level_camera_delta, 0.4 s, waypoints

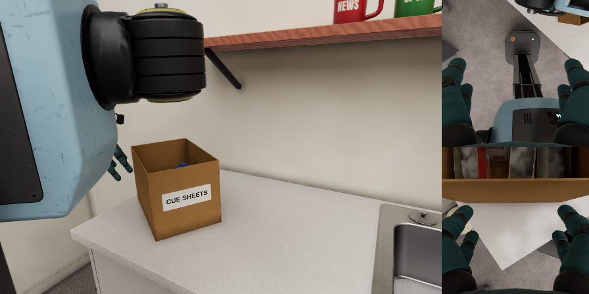R -301 266 729, 41 89 20, 44 0 -90, 99, tips 19 -57 131, 19 58 131, -19 58 131, -19 -58 131. L -415 -30 568, 0 100 0, 100 0 9, 112, tips 19 66 131, 19 -66 131, -19 -66 131, -19 66 131. Camera 454, -1 29 96, 100 4 0

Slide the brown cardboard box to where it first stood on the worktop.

R510579498502500498501t500500500i500500500m500501500r500501500 L501500500500500500500
